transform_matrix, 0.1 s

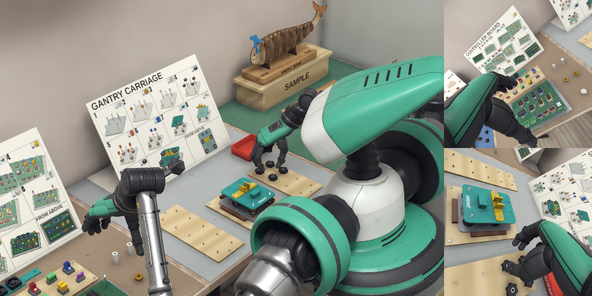R 504 -269 908, 0 -1 -100, 63 78 0, 30, tips 15 25 124, 23 70 126, 6 70 125, -10 40 66, -21 39 59. L 363 380 1115, 0 0 -100, -100 0 0, 96, tips 15 12 123, 21 -106 124, 4 -106 125, -13 -107 122, -28 -104 102. Base. Camera -592 1088 2065, 58 -61 -53, -73 -68 -1
right matrix: -0.780 0.626 0.002 0.504 0.626 0.780 -0.005 -0.269 -0.005 -0.003 -1.000 0.908; gripper: 0.030; thumb: 0.015 0.025 0.124; index: 0.023 0.070 0.126; middle: 0.006 0.070 0.125; ring: -0.010 0.040 0.066; little: -0.021 0.039 0.059
left matrix: 0.000 -1.000 0.000 0.363 -1.000 0.000 -0.001 0.380 0.001 0.000 -1.000 1.115; gripper: 0.096; thumb: 0.015 0.012 0.123; index: 0.021 -0.106 0.124; middle: 0.004 -0.106 0.125; ring: -0.013 -0.107 0.122; little: -0.028 -0.104 0.102
base: 0.000 0.000 0.000

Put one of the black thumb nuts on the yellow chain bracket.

right matrix: -0.738 0.675 0.002 0.504 0.675 0.738 -0.004 -0.278 -0.004 -0.002 -1.000 0.902; gripper: 0.032; thumb: 0.015 0.023 0.124; index: 0.023 0.071 0.126; little: -0.021 0.039 0.060
left matrix: 0.000 -1.000 0.000 0.363 -1.000 0.000 0.000 0.380 0.000 0.000 -1.000 1.116
